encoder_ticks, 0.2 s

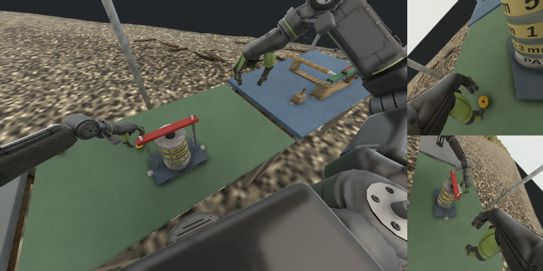R joints 92 75 -62 101 115 -87 -25, 415 -323 1054, 0 0 -100, 53 85 0, 47, tips 15 16 124, 24 78 125, 7 77 126, -10 40 66, -22 39 60. L joints 80 42 -95 91 82 -41 1, 542 118 787, 0 0 -100, -64 77 0, 46, tips 16 -16 124, 24 -78 126, 6 -77 125, -10 -40 66, -21 -39 60. Torso joints 331. Base. Head -22 52. Camera 92 -30 1292, 57 -23 -79, -38 -93 0
3098,2901,1348,3199,3351,1061,1758,47,15,16,124,24,78,125,7,77,126,-10,40,66,-22,39,60,2963,2523,962,3083,2977,1578,2056,46,16,-16,124,24,-78,126,6,-77,125,-10,-40,66,-21,-39,60,331,0,0,2048,1796,2640

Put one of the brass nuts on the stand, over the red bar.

3098,2901,1348,3199,3351,1061,1758,46,15,17,124,24,77,125,7,77,126,-10,40,65,-21,39,59,2941,2520,958,3075,2962,1597,2055,41,16,-21,123,23,-75,125,6,-75,124,-10,-41,65,-21,-39,59,331,0,0,2048,1797,2640
